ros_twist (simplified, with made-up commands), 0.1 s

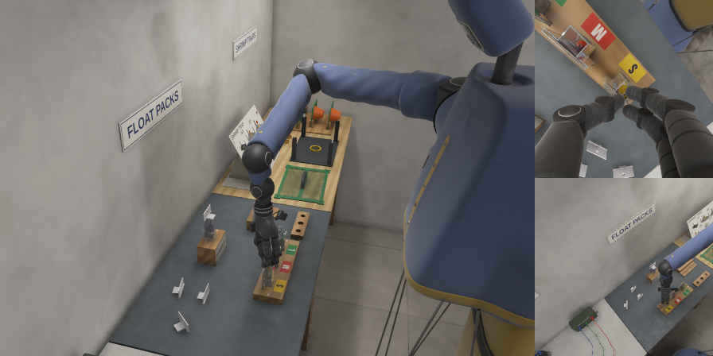R 572 -112 132, -11 9 -99, -68 72 14, 0, tips 0 -11 177, 15 11 178, -15 9 177. Base. Camera 288 994 1103, 22 -84 -50, -96 -27 3

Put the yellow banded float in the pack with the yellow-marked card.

twist: {linear: {x: 0.000, y: 0.000, z: 0.000}, angular: {x: 0.00, y: 0.00, z: 0.00}}
gripper: {position: 0.010}
thumb: {thumb_x: 0.000, thumb_y: -0.040, thumb_z: 0.000}
index: {index_x: 0.000, index_y: 0.018, index_z: -0.001}
middle: {middle_x: 0.000, middle_y: 0.043, middle_z: 0.000}
cmd_vel: {linear: {x: 0.000, y: 0.000}, angular: {z: 0.00}}
